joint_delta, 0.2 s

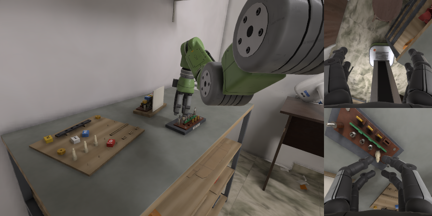R joints 75 -14 56 65 136 135 -44, 207 -580 73, 10 2 -99, -17 99 1, 16, tips 18 -16 147, 18 16 147, -18 15 146, -18 -14 146. L joints -18 -22 85 55 108 161 -144, 452 78 190, 0 0 -100, 0 -100 0, 126, tips 18 74 147, 18 -74 147, -18 -74 147, -18 74 147. Torso joints 809. Base. Camera 190 102 357, 13 -92 -37, -99 -16 6

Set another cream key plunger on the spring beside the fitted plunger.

R493498508501493510501501t500500500i500500500m500501500r500498501 L500499500501500500500500 B500500500
